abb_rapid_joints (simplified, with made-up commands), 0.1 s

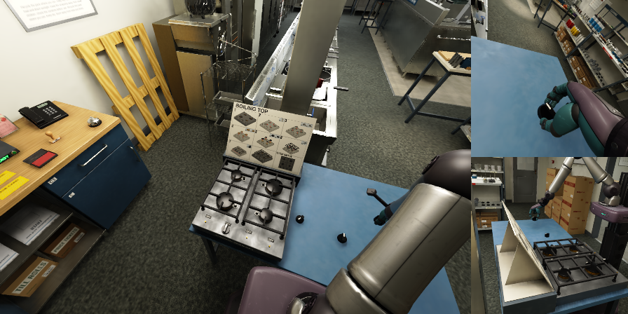R joints 25 51 -8 101 17 -8 -3, 527 -293 125, 0 0 -100, 74 -67 0, 29, tips 15 25 124, 24 70 125, 6 69 125, -10 42 56, -22 42 51. Torso joints 823. Base. Camera 16 178 887, 62 23 -75, 35 -94 0
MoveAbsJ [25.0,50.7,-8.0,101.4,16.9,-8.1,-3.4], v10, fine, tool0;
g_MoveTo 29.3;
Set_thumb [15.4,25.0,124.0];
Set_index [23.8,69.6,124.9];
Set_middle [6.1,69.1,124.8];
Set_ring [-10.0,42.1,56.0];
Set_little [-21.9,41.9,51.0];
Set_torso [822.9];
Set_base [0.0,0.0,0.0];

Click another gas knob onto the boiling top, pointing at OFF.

MoveAbsJ [25.0,50.7,-8.1,101.3,16.9,-8.1,-3.4], v400, fine, tool0;
g_MoveTo 14.9;
Set_thumb [17.5,47.0,117.2];
Set_index [22.4,58.2,122.1];
Set_middle [5.9,58.2,121.0];
Set_ring [-10.1,42.3,55.9];
Set_little [-21.4,41.5,51.2];
Set_base [-15.3,57.6,0.1];
